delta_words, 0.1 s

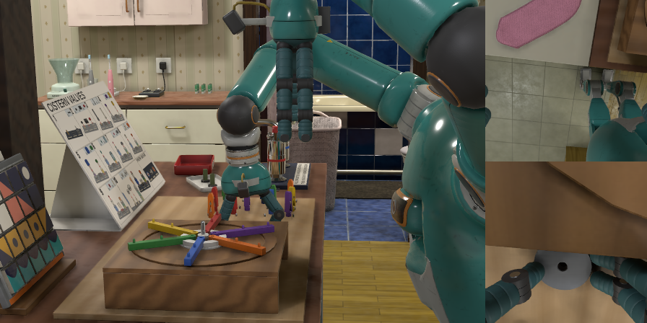R 12 435 1379, 10 99 5, -99 10 2, 38, tips 0 -27 145, 12 28 146, -12 28 146. L 60 142 925, 0 100 0, 5 0 100, 126, tips 0 75 145, 12 -74 147, -12 -74 147. Base. Camera 466, 0 20 98, 100 2 0

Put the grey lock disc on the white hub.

R right 2 up 1 tipnear 1 tipleft 4 open 17t500490500i500508500m500508500 L right 0
